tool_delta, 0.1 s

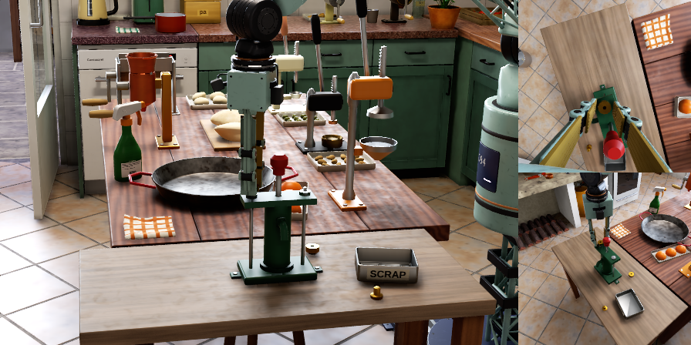R -7 581 1721, 0 100 0, 22 0 97, 42. Camera 1562, 0 31 95, 100 -1 0

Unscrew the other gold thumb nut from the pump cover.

R500500500500500537470
